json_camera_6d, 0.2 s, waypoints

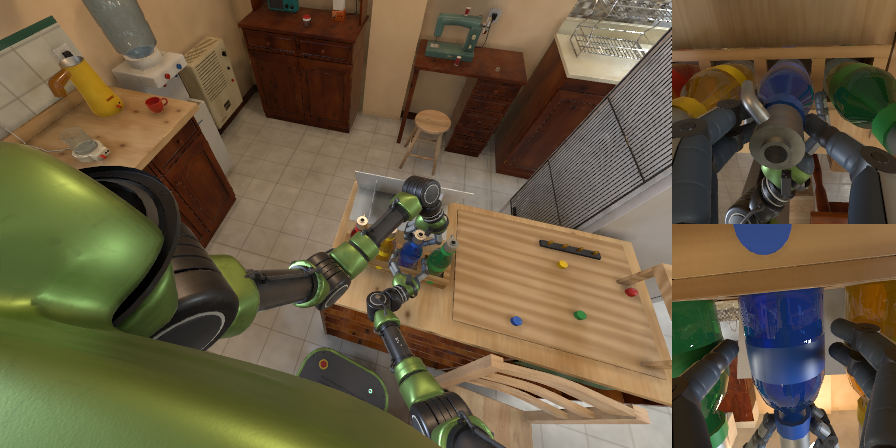R 267 123 936, 31 -69 66, -95 -27 16, 80, tips 0 -49 146, 12 48 147, -12 48 147. L 274 54 861, -6 50 86, 91 38 -17, 32, tips 0 24 144, 12 -25 146, -12 -25 146. Base. Camera 965, 0 -53 -85
{"right": {"position": [0.267, 0.123, 0.936], "rotation": [-0.062, 0.675, 0.735, -0.950, -0.265, 0.163], "gripper": 0.080, "thumb": [0.000, -0.049, 0.146], "index": [0.012, 0.048, 0.147], "middle": [-0.012, 0.048, 0.147]}, "left": {"position": [0.274, 0.054, 0.861], "rotation": [0.415, -0.773, 0.480, 0.908, 0.385, -0.165], "gripper": 0.032, "thumb": [0.000, 0.024, 0.144], "index": [0.012, -0.025, 0.146], "middle": [-0.012, -0.025, 0.146]}, "base": [0.000, 0.000, 0.000]}

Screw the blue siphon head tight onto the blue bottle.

{"right": {"position": [0.267, 0.123, 0.937], "rotation": [-0.062, 0.676, 0.735, -0.950, -0.265, 0.164], "gripper": 0.081, "thumb": [0.000, -0.050, 0.146], "index": [0.012, 0.049, 0.147], "middle": [-0.012, 0.048, 0.147]}, "left": {"position": [0.274, 0.051, 0.857], "rotation": [0.518, -0.730, 0.446, 0.854, 0.474, -0.216], "gripper": 0.017, "thumb": [0.000, -0.002, 0.133], "index": [0.012, -0.002, 0.138], "middle": [-0.012, -0.002, 0.138]}, "base": [0.000, 0.000, 0.000]}
